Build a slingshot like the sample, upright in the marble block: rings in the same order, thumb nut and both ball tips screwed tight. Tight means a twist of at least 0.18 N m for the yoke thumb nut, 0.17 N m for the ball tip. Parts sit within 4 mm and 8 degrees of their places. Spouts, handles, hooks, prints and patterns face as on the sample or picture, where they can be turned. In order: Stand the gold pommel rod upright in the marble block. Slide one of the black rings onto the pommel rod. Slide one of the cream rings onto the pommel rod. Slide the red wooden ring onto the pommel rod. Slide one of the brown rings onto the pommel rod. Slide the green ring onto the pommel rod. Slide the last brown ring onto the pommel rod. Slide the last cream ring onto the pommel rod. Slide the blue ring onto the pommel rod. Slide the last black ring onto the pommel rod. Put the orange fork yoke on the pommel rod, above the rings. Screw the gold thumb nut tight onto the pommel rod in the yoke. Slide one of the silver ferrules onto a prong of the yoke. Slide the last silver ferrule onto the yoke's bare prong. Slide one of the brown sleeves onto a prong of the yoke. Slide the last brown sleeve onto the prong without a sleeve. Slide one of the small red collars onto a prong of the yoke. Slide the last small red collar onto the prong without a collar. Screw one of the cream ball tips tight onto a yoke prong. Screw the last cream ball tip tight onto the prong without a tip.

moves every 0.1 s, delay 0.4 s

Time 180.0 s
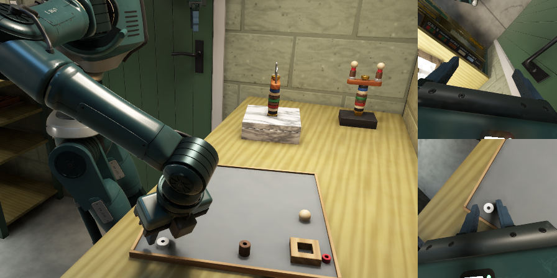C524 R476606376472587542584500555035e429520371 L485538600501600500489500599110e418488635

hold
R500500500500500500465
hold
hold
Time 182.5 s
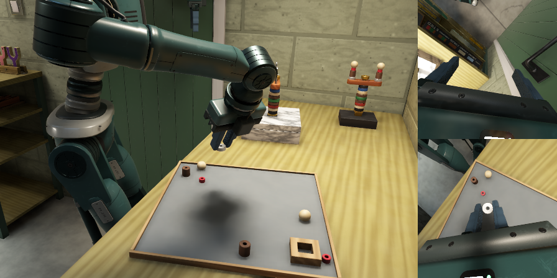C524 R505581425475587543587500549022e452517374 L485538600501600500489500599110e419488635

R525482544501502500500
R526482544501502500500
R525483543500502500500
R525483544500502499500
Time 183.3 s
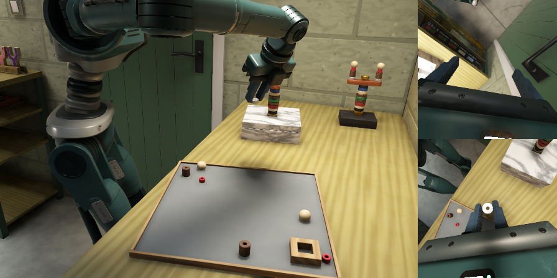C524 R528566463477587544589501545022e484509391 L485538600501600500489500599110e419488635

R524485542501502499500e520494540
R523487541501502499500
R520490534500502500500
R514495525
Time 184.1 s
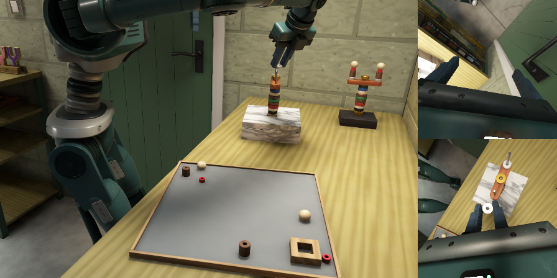C524 R549553499480587545591501540022e505503425 L485538600501600500489500599110e418488635

hold
R497501506
R495501511
R495502511
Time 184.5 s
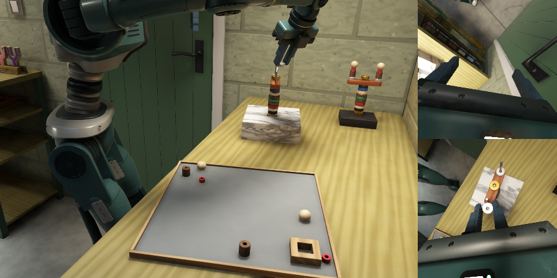C524 R551552503480587545592501540022e506503430 L485538600501600500489500599110e419488635

R497503508
R498505504
R499506501
R500505499
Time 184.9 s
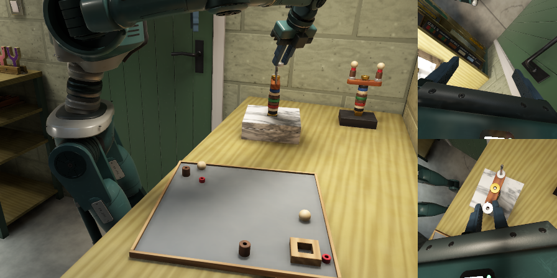C524 R550553505480587545592501540022e506503431 L485538600501600500489500599110e418488635

hold
hold
hold
R501502500503500501500
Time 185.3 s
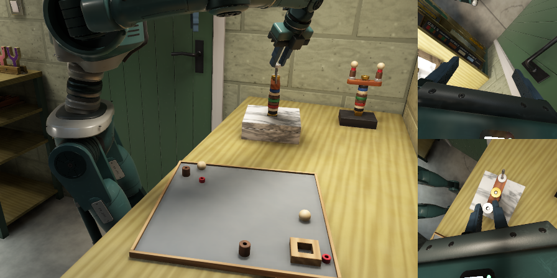C524 R549554508480587545592501540022e506504432 L485538600501600500489500599110e418488635

R501506499506501502500
R501510498
R500513499
R499514501498499499500
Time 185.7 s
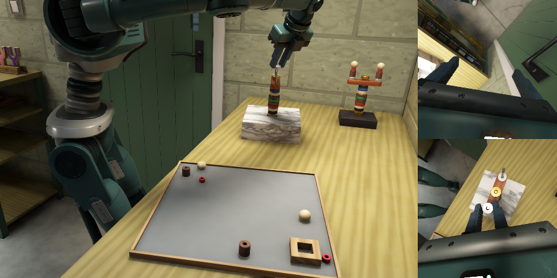C524 R549555508480587545592500540022e506504431 L485538600501600500489500599110e418488635

R499515502495499498500
R500514501496500498500
R500512501498500499500
R500510500
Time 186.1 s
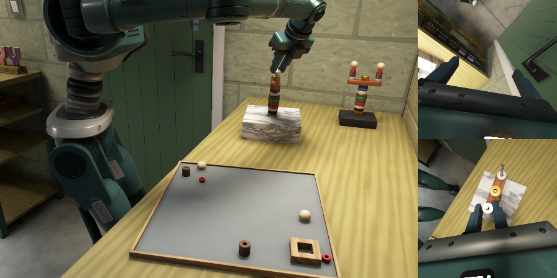C524 R550560507479584550592500539022e507508430 L485538600501600500489500599110e418488635

R500507500
hold
hold
R500501500500500500511
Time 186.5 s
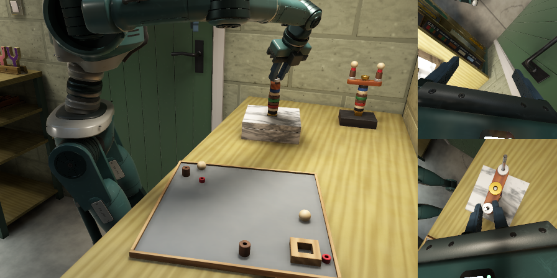C524 R549565508480587545592500540022e507509431 L485538600501600500489500599110e418488635

hold
hold
R500500500
hold
hold
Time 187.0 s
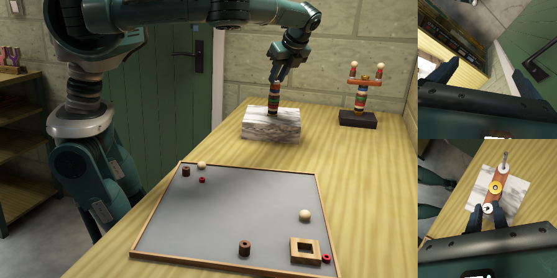C524 R549566508480587545592500540025e507510431 L485538600501600500489500599110e418488635

R502496489
R502493476e495493483
R491497465500499500500
R478505459500498500500
R468513458500497500500
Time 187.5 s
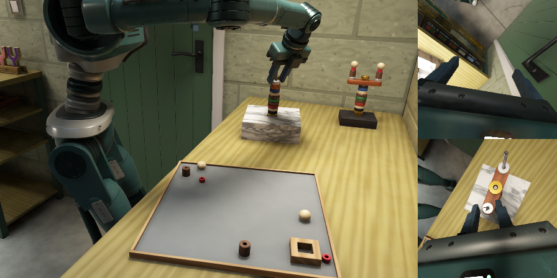C524 R549567507480587545592500540033e507510431 L485538600501600500489500599110e418488635

R463517461500497500500
R461519464500497500500
R461519465500497501500
R460519465500497501500e472505465
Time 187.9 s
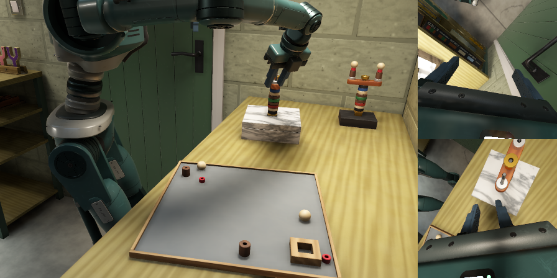C524 R543567492480587545591500542033e503508419 L485538600501600500489500599110e418488635

R461520465499497501500e469504466
R461519465499497500500e467506468
R460520465500497500500e465508471
R460520465500497501500
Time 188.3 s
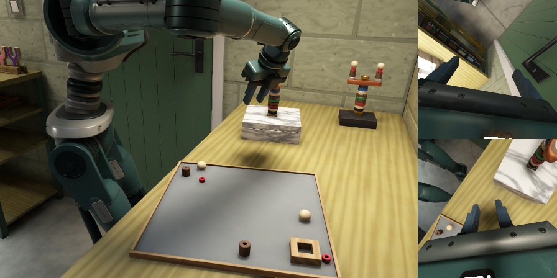C524 R526575476478587544589500546033e492511400 L485538600501600500489500599110e418488635

R461520466500496501500
R461521466
R461522466500497500500
R464524468500497500500
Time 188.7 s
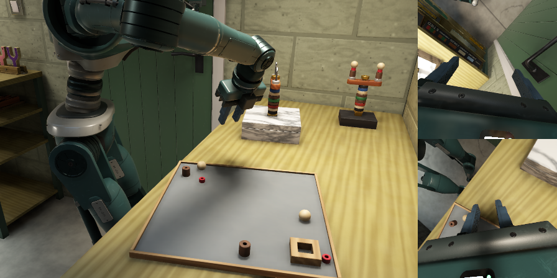C524 R509584461476587543587499549033e477513385 L485538600501600500489500599110e419487635

R469525472499497500500
R479523481
R489518490
R496510496
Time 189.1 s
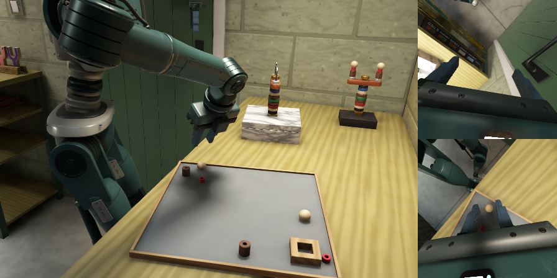C524 R492593447474587543585499553033e459517376 L485538600501600500489500599110e419487635

hold
hold
R501500500
R501501500e498507500 Le499505499
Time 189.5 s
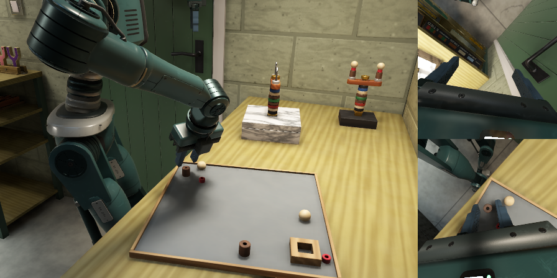C524 R484601440473587541584500555033e450518373 L485538600501600500489500599110e419487635

R500507500
R500511500
R500511500
R500509500
R500505500
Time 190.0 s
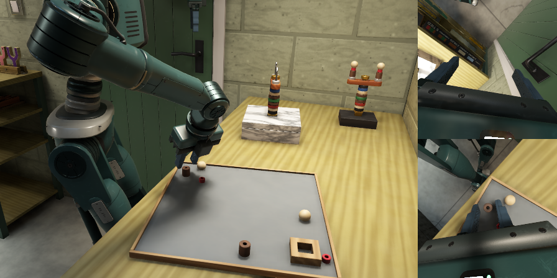C524 R484603440473587541584500555033e450519373 L485539600501600500489500599110e418488635

hold
hold
hold
R500500500500500500467
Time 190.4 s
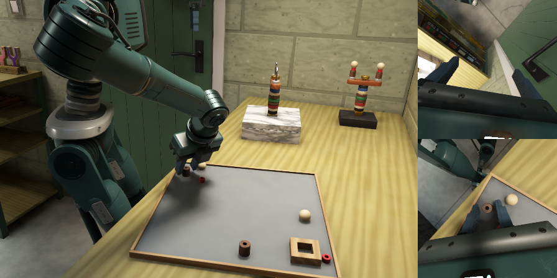C524 R484606440473587541584500555033e451521374 L486538600501600500489500599110e418488634

hold
hold
hold
hold
hold
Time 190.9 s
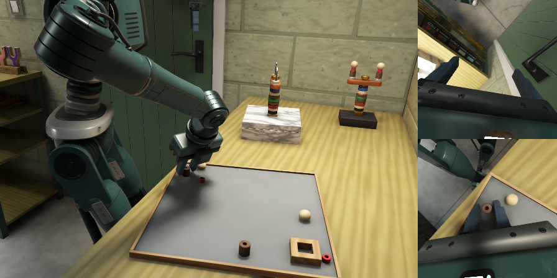C524 R484607440473587541584500555023e452521374 L485538600501600500489500599110e418488634

R500494501
R501482502
R505472510
R512467523501501500500
R518467535
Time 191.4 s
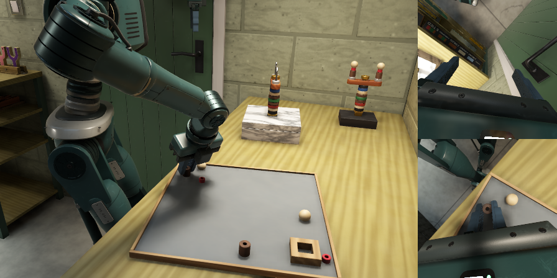C524 R484607440473587541584500555018e452521374 L485538600501600500489500599110e418488634

R521471542500502501500
R523476545
R524478544500502500500
R525478544501503500500e542490524 Le500500500
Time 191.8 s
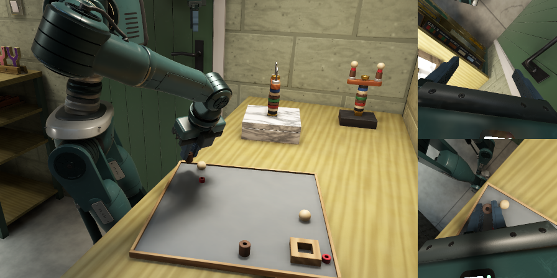C524 R486596445474587542584499554018e452520374 L485538600501600500489500599110e418488634

R527478544501503500500
R529478543500503499500
R529478541500503499500
R530478540
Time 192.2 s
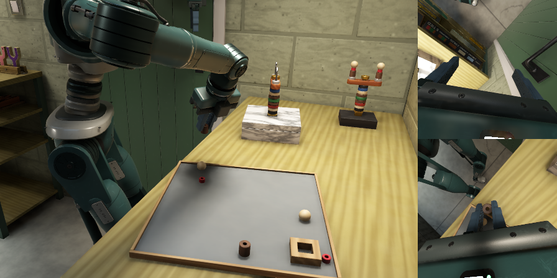C524 R496585463474587542585501552018e470518381 L485538600501600500489500599110e418488634

R532478539501502500500
R534478538501503500500
R535479537500503500500e524489539
R536479536500502499500e521488540
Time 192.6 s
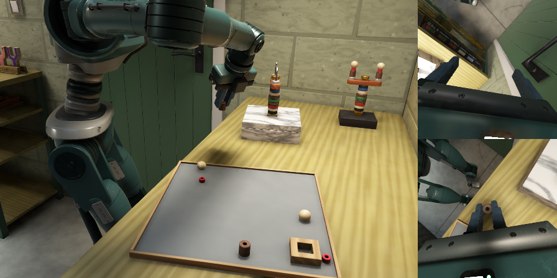C524 R509576481476587543587500549018e487514394 L485538600501600500489500599110e418488634

R537478535500502499500
R538478533500503500500
R539478532500503500500
R539480531
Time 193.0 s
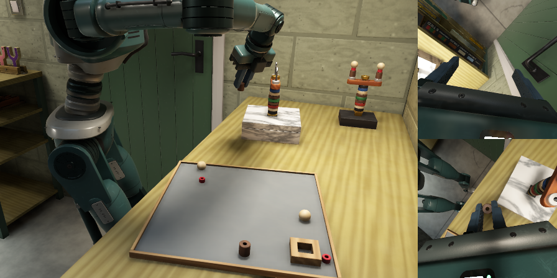C524 R524566498477587544589501546018e499510410 L486538600501600500489500599110e418488634

R538482530501502499500
R533487525500503499500
R523494516500502499500
R514498509
